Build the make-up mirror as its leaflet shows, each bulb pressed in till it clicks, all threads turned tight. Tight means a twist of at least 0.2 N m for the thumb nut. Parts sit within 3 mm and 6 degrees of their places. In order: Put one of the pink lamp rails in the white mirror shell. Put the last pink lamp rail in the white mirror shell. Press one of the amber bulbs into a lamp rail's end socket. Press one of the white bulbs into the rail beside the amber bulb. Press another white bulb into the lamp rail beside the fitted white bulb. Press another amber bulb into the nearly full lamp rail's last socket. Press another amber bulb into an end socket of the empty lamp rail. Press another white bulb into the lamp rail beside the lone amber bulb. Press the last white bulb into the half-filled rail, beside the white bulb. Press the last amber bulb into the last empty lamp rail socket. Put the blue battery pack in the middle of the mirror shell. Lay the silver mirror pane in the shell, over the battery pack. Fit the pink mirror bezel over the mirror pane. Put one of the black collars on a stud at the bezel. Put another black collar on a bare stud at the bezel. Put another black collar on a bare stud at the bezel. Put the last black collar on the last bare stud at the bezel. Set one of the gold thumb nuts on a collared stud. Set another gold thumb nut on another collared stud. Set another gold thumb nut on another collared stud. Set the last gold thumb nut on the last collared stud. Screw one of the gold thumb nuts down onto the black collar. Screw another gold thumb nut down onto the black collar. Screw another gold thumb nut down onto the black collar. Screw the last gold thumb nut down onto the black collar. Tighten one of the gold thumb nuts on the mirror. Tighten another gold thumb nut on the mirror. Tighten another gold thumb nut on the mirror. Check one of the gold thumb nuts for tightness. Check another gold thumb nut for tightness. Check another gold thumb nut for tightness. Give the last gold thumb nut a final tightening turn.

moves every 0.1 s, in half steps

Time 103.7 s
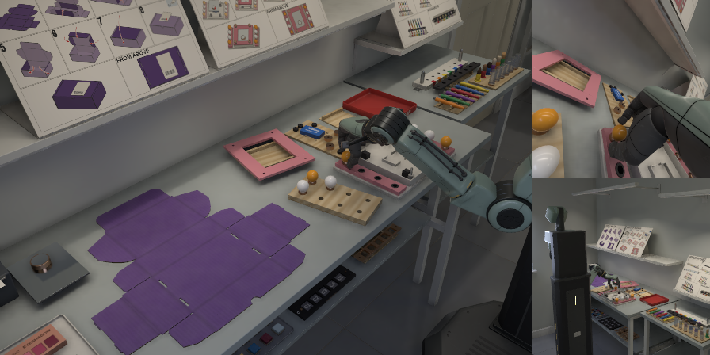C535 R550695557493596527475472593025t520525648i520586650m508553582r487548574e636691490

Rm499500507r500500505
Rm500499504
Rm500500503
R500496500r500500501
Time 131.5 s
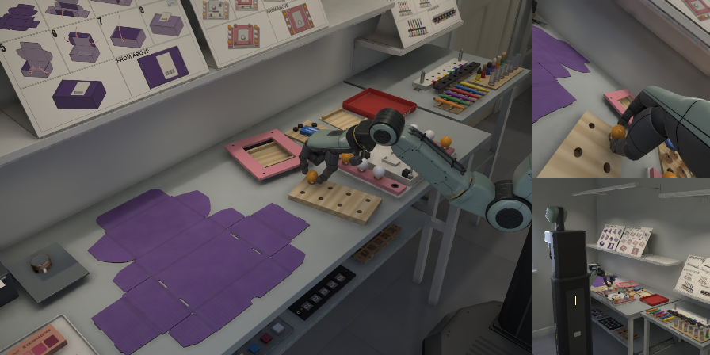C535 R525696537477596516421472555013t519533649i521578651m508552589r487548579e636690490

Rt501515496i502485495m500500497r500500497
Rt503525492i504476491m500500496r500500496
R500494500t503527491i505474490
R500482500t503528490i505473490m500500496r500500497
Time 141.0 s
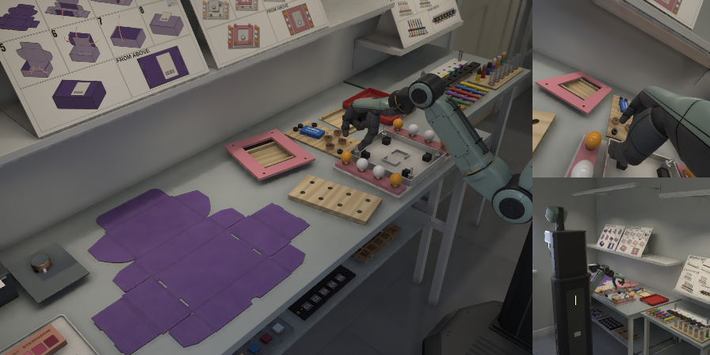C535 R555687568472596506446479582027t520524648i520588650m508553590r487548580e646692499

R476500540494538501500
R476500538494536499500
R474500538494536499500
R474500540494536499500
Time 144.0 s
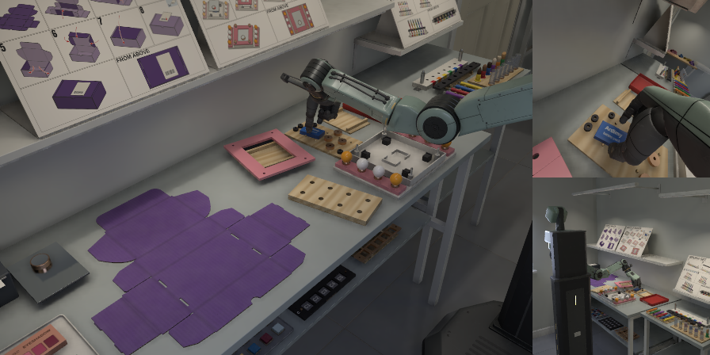C535 R531697605483598512556500583027t520524648i520588650m508553590r487548580e599651524

R500530500
R500520500
R500510500
hold
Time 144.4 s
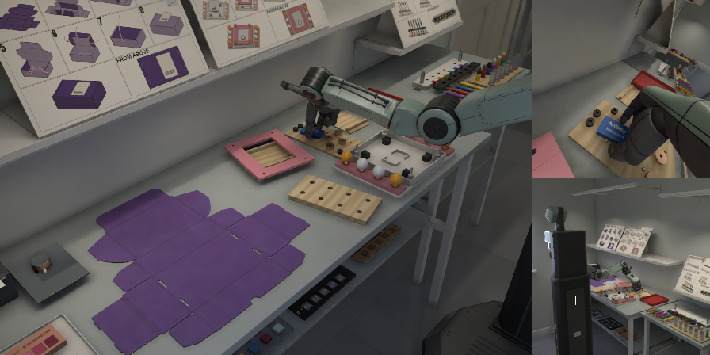C535 R531701605483598512556500583027t520524648i519588650m508553590r487548580e599651524

hold
Rt500503500i500498500
Rt500505500i500496500
hold
Ri500496500
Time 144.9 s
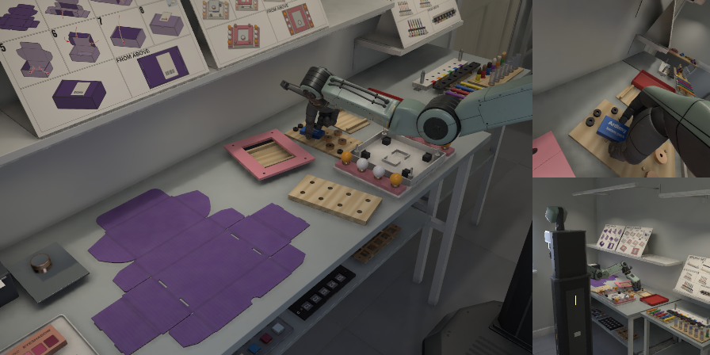C535 R531701605482598511556500583025t519525649i520586650m508552589r487548580e599651524

Rt500505500i500501500
hold
Rt500505500
Rt500506500
Rt500506499
Rt500507499i500501500
Rt500507499
hold
Rt500503499i500498500
Rt501508498i501493499m500500498r500500498
Rt501514497i501487498m500500496r500500496
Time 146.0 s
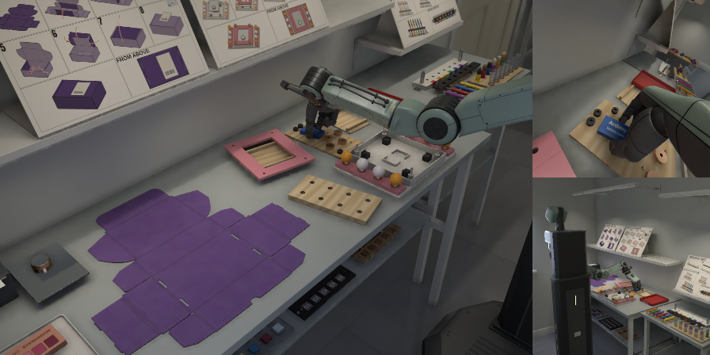C535 R531701605482598511556501583020t520530649i520586650m508553589r487548579e599651524

Rt501516496i501486497
R504496501m500500496r500500496
R504482503t501516496m500500496r500500497
R507464497t501513497i502489498m500500496r500500497
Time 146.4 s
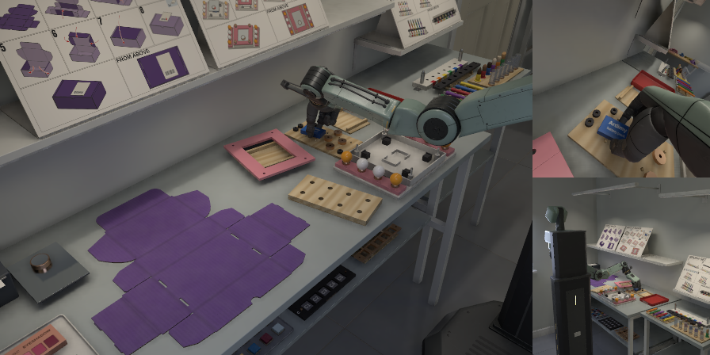C535 R531700605483598511556500583018t519531648i520585649m508553583r487549574e600651524

R519448487500498500500t501508499i501494499m500500496r500501497
R528456481500488500500t501507499m500500496r500501497
R530476479500474500500t501509499i501492499m500500496r500501497
R535494478500466500500t501510498i501490499r500501497
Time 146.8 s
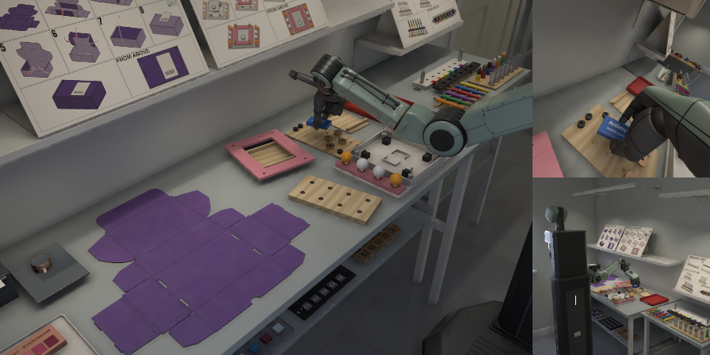C535 R536692601481598510548500588019t520531649i520586650m508553578r487550570e605660521

R544500474500464500500t501512497i501489498m500501498
R551500469500464500500t501514497i502486497r500501498
R554500466500464500500i502485497m500501499r500502499
R554500466500464500500
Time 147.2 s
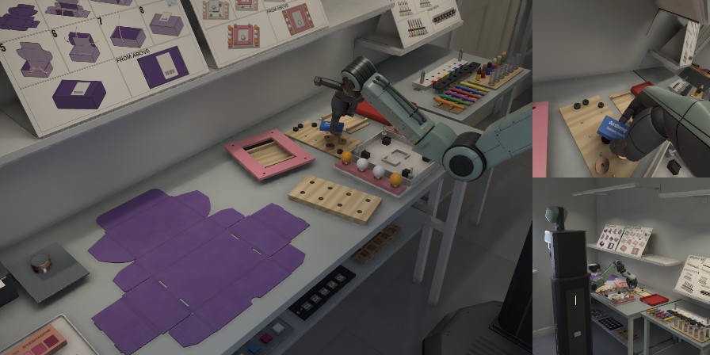C535 R547691595479598505522500598019t520532649i520585650m508554576r487551567e619674516

R554502466498464500500t501515496i502486497
R554502466498464500500
R553500467498464500500
R553500467498462500500
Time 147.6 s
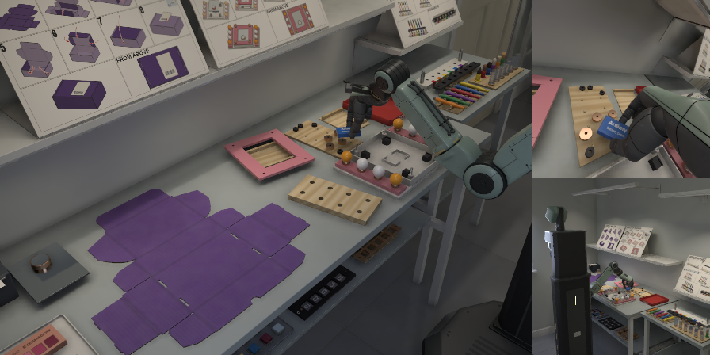C535 R558692587479598499494500600019t519532648i520585650m508554576r487552567e632684511

R551500467498462500500
R552500465500464500500
R554500466500464500500
R553500467498462500500
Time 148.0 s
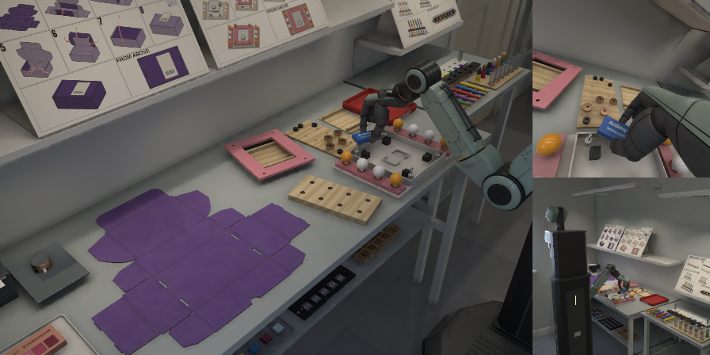C535 R570692579480598494466499594019t519532648i520585650m508554576r487552567e643689507

R549500469498462500500
R544502472498464500500
R535502478498464500500
R530502481498466500500
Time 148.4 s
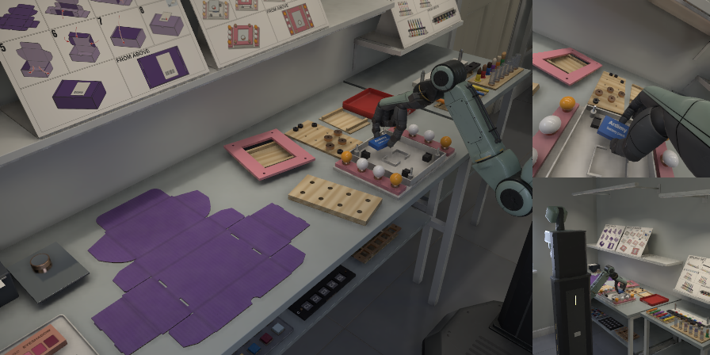C535 R580692573483598489441499581019t519532648i520585650m508554576r487552567e651692505

R532504480498470500500
R533506478498478500500
R530512479
R523516484
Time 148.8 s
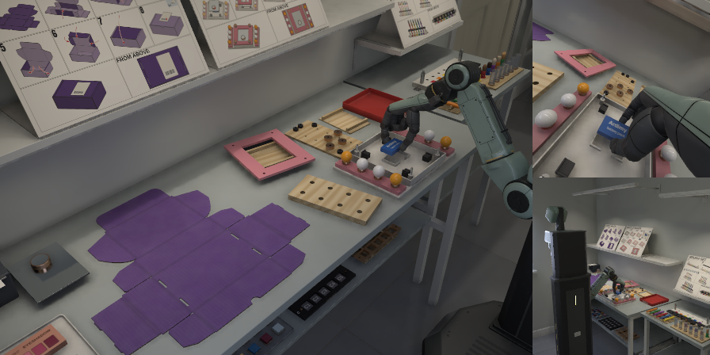C535 R587693568485598485429500570019t519532648i520585650m508554576r487552567e656693503

hold
R502502498
hold
hold
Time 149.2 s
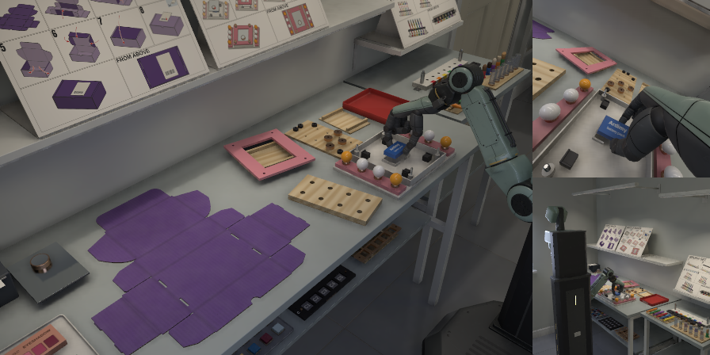C535 R589695568485598485429500570019t519532648i520585650m508554576r487552567e657694502

R500500500
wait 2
R500502500
R500506498
R502510498
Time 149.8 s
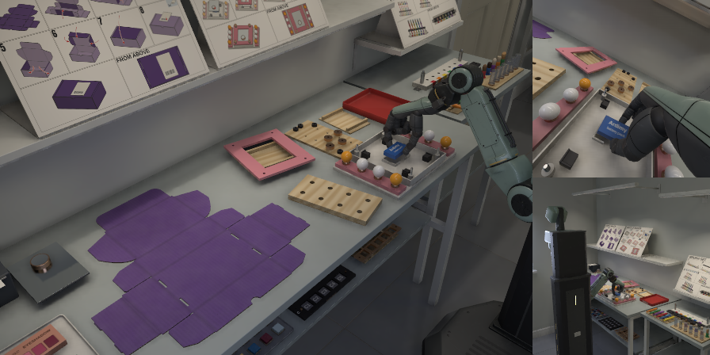C535 R589695568485598485429500570019t519532648i520585650m508554576r487552567e657694501

R502510498
R500508498
R500508500
R500508500
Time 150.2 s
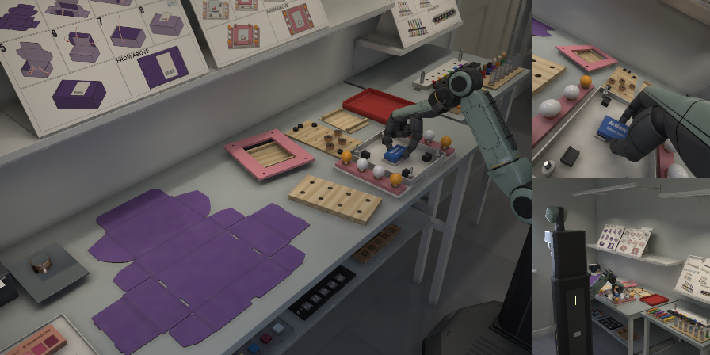C535 R589698567485598485429500570019t519532648i520585650m508554576r487552567e658694500

R500506500
R500506500
R500508500
R500508500
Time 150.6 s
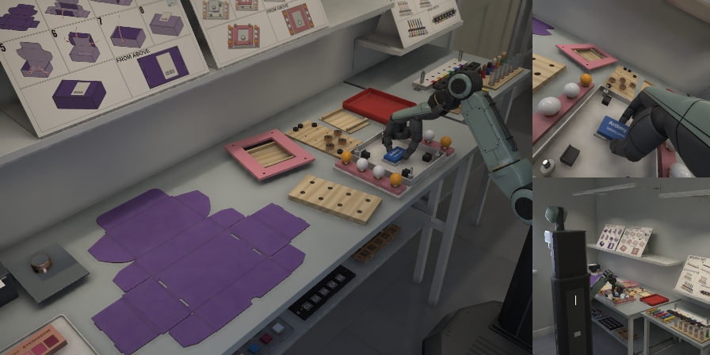C535 R589699567485598485429500570019t519532648i520585650m508554576r487552567e659695499

R500506500
R500504500
hold
hold
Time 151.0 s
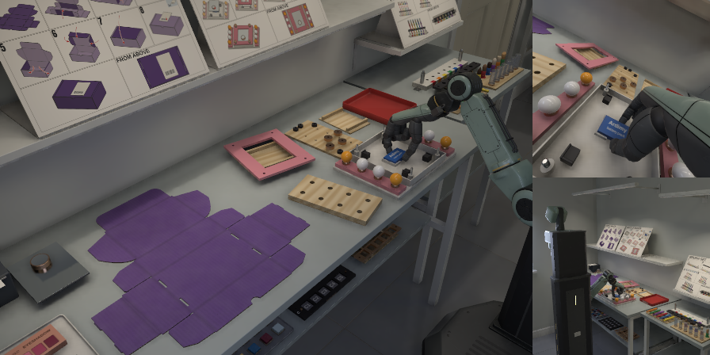C535 R589700567485598485429500570019t520532648i520585650m508554576r487552567e659695499

Rt500507499i501493499
Rt500501500i500499500
Rt500499500i500501500
hold
Rt500499500i500501500
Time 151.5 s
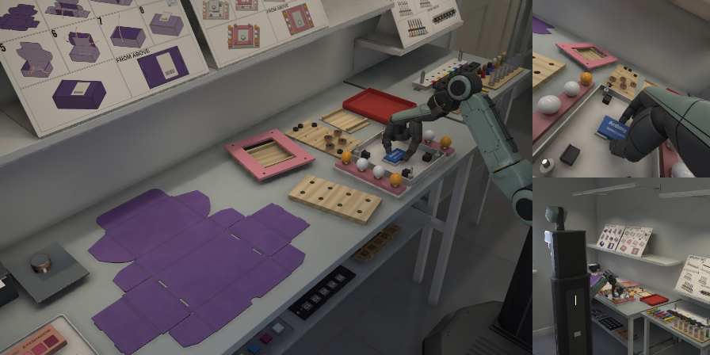C535 R589700567485598485429500570022t520530649i520587650m508554576r487552567e659695499

Ri500501500
Rt500497500i500503500
hold
Ri500501500
Rt500497500i500499500m500499504r500498504
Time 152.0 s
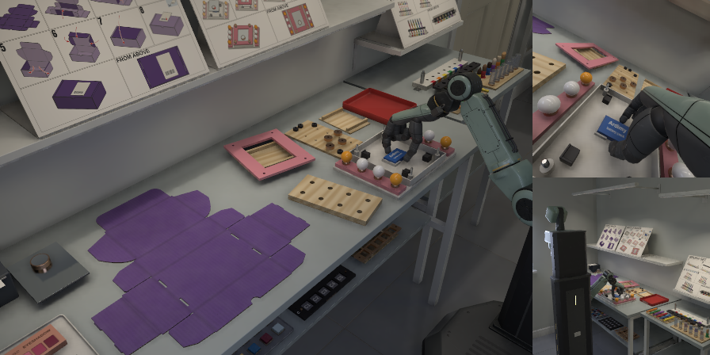C535 R589700567485598485429500570026t520527649i520590650m508554576r487552567e659695499

Ri500498500m500498508r500499506
Rm500498509r500499506
Rm500500507r500499506
Rm500501505r500498505
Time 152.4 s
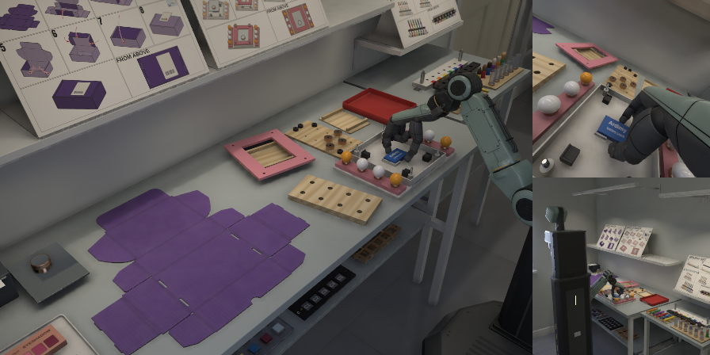C535 R589700567485598485429500570026t520525649i520588650m508552586r487550575e659695499

Rm500500503r500498505
Rm500500502
hold
hold
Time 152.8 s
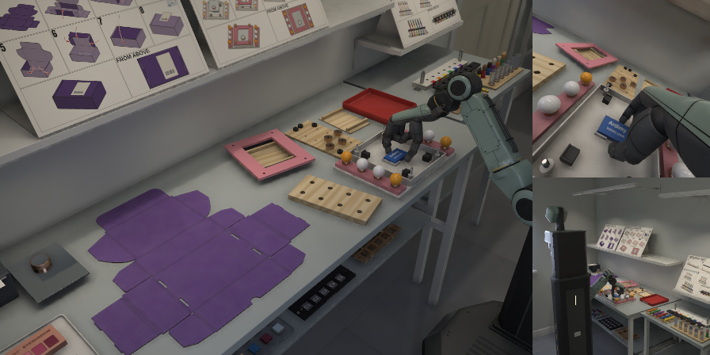C535 R589700567485598485429500570027t520524649i520588650m508552589r487548580e659695499

R500484500m500500501
R500466500
R500458500
R500462500
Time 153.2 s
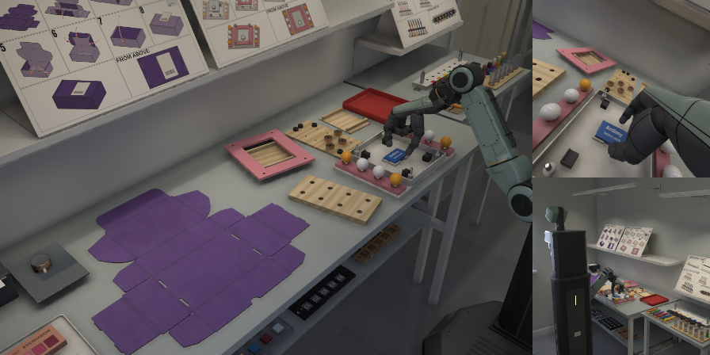C535 R589693567485598485429500571026t520524649i520588650m508552589r487548580e657694502

R500476500
hold
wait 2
Rt500499500i500502500m500500501
Rt500491502i501510502m499501511
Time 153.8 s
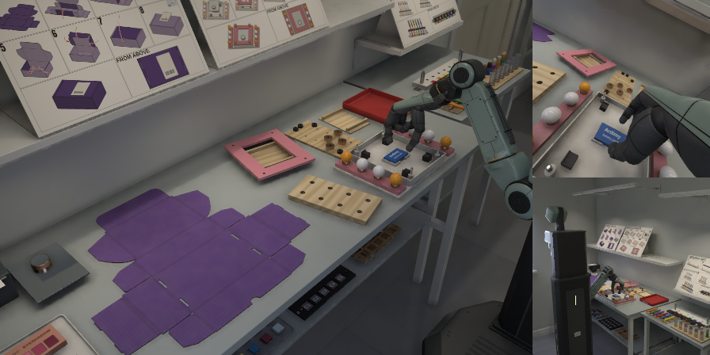C535 R589691567485598485429500570028t519524649i520590650m508552590r487548580e656693503

Rt500478502i504522502m498516539
Rt500469499i509529499m498550555
Rt500474497i507521498m500563544
Rt500484497i506513498m502549517
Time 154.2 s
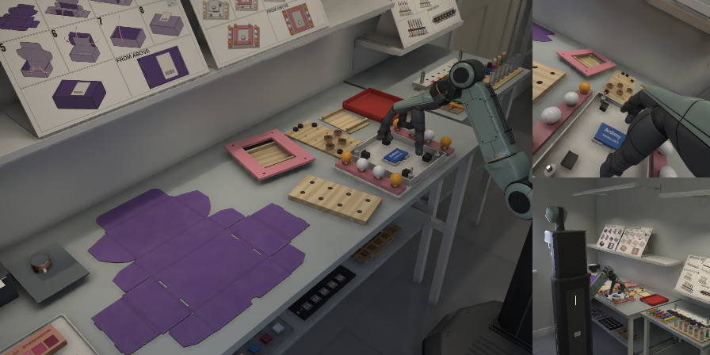C535 R589691567485598485429500570104t519491649i528621650m506607650r487548580e656693503

Ri503507499m502528502
Rm501513499
hold
R491496504t500504501i500495501m500493500
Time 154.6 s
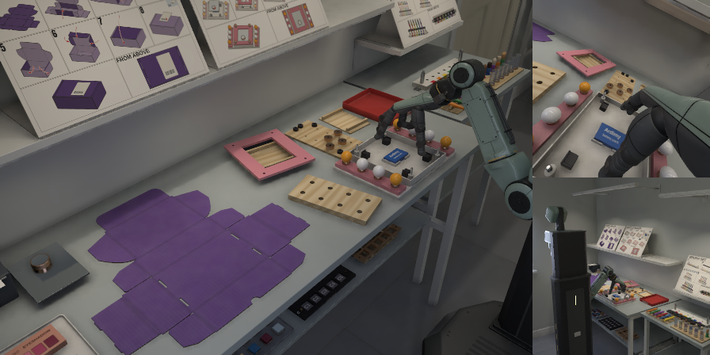C535 R589691567485598485429500570115t520487648i530624650m508625650r487548580e656693503

R475490512502496500500t500507501i500492500m500488500
R453480521504490499500t500510501i501491500m500488500
R431472531505486497500t500510500i501493499m500490500
R415466541507484497500t500510500i500493499m500490500
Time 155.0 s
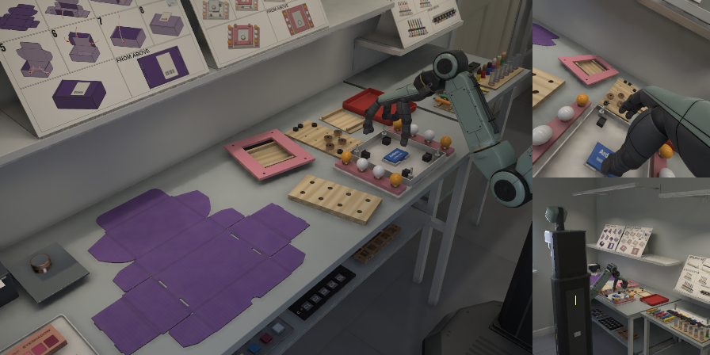C535 R577686573488598487423499564092t520500649i531612650m508609650r487548580e649689511

R408464543509482498500t500510500i500492500m500489500
R408464543508482500500t500510500i500490500m500489500
R412464542506484499500t500511500i500490500m500490500
R426468537506486499500t500511500i500489500m500495500
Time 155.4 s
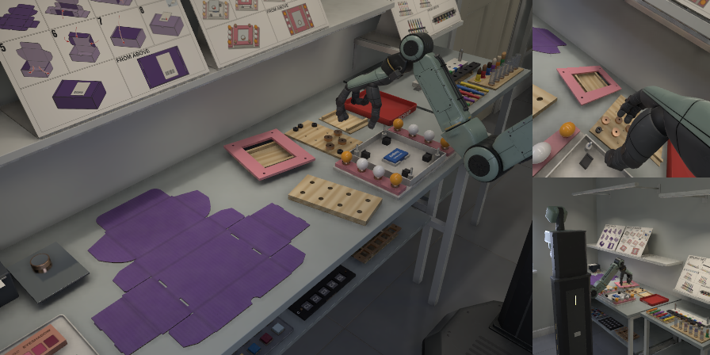C535 R557679582492599490416498554065t520513649i531599650m508596650r487548580e634679524

R444476526506490499500t500502500i500499500
R468486516504494501500t500511499i500495500m500493499r500500498
R489494506t499500500i500498500m500499500r499500500
Rt500501500i500498500m500499500r500500501
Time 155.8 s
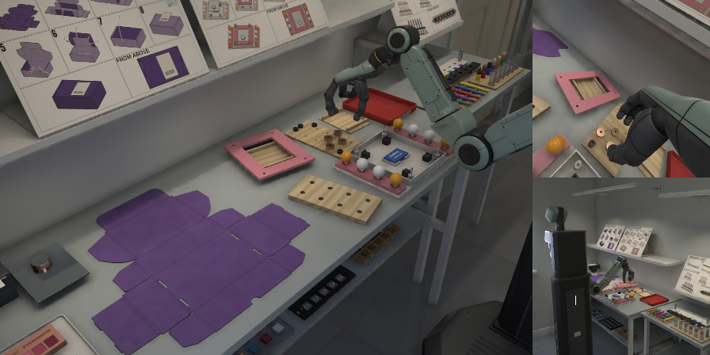C535 R551676585492599491413498550055t519519649i531594650m508592649r486548579e628673528

Ri500499500m500503501r500500501
hold
B501500500
B504500500
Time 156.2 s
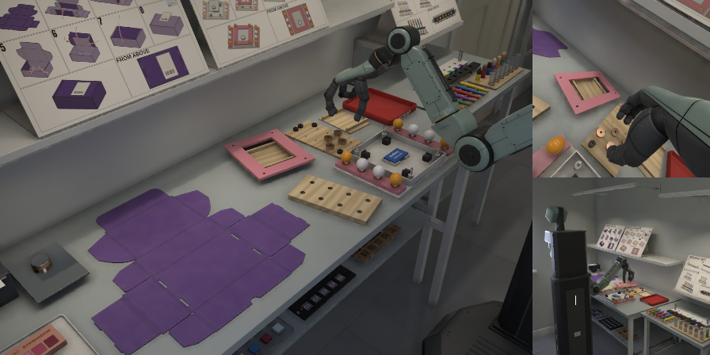C535 R551676585492599491413497550056t520518649i531594650m508594650r486548580e628674528

B509500500
B514500499
B518500499
B523500499
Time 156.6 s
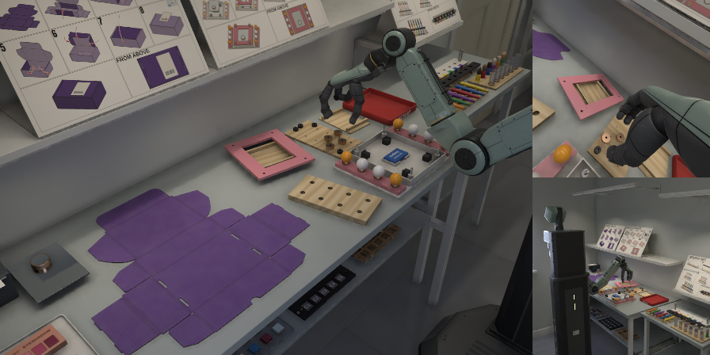C535 R546676580492599491413497550056t520518649i531593650m508594650r486548580e625674524

B527500499
B531500499
B535500499
B540500498
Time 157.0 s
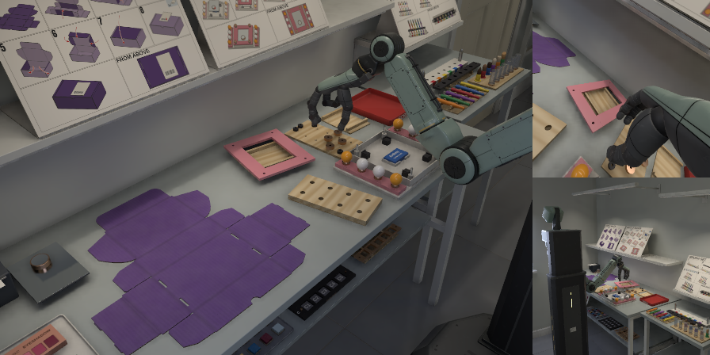C535 R536676570492599491414497550056t520518649i531593650m508594650r486548580e615674514

B543500498
B547500499
B550500499
B553500499
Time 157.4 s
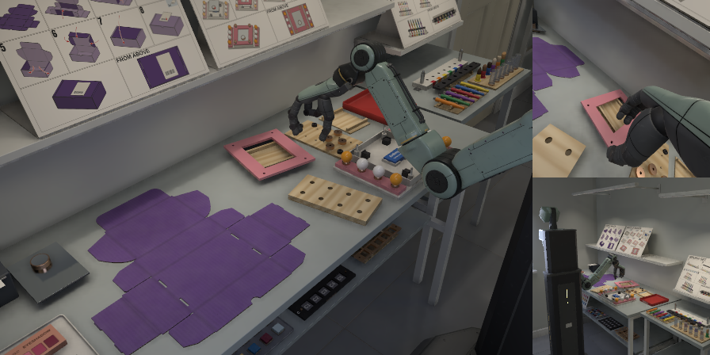C535 R521676556492599492414497551056t520518649i531593650m508594650r486548580e601674500

B555500499
B558500499
B560500498
B562500498
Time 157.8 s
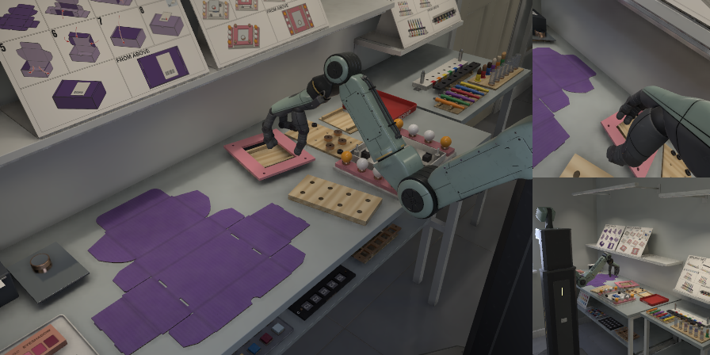C535 R503676538492599492414497551056t520518649i531593650m508594650r486548580e583674482

B564500499
B565500499
B566500499
B566500498
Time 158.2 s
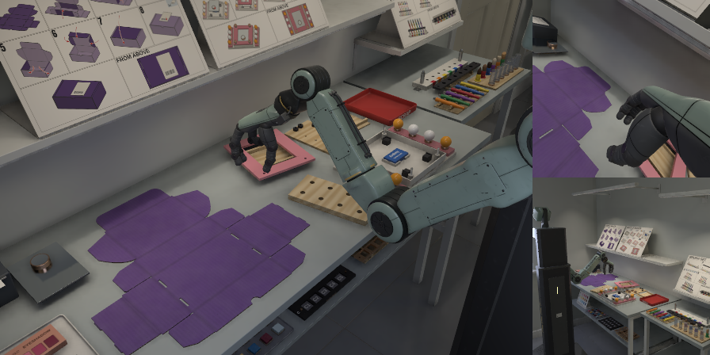C535 R483676518492599492414497551056t520518649i531593650m508594650r486548580e563674463

B567500498
B567500499
B566500499
B565500498
